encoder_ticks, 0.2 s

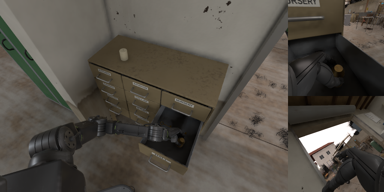R joints 39 16 -5 125 38 -51 81, 540 -106 530, 38 92 11, 86 -39 34, 81, tips 13 -10 103, 18 89 104, 3 90 105, -11 90 102, -24 88 86. L joints 11 37 -25 106 11 -59 93, 549 233 50, 37 -47 -80, -72 -69 8, 30, tips 12 -19 105, 17 -64 105, 3 -59 106, -10 -56 102, -23 -58 92. Torso joints 665. Camera 300 -23 840, 14 61 -78, 96 -28 -4
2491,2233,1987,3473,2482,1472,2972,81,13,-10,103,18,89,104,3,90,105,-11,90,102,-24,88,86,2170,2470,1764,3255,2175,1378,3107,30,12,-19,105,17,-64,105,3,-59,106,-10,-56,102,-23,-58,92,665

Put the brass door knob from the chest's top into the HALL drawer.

2491,2233,1987,3473,2482,1472,2972,81,13,-10,103,18,89,104,3,90,105,-11,90,102,-24,88,86,2151,2472,1767,3245,2167,1402,3110,15,13,-29,103,17,-58,104,4,-55,105,-10,-56,102,-23,-58,92,666
